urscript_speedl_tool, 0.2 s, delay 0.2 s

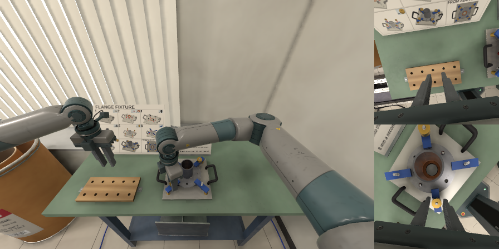R -64 536 297, 0 100 0, 47 0 -88, 36. L -340 451 342, 0 100 0, 100 0 0, 29. Base. Head 0 35. Camera 747, 0 58 81, 100 0 0

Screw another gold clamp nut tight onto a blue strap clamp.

speedl(in_tool([0.000, 0.000, 0.000, 0.00, 0.00, -2.07]), a=5) # right
rq_move(183) # right
speedl(in_tool([0.000, 0.000, 0.000, 0.00, 0.00, 0.00]), a=5) # left
rq_move(198) # left
set_base([0.000, 0.000, 0.00])
set_head([0.00, 0.00])
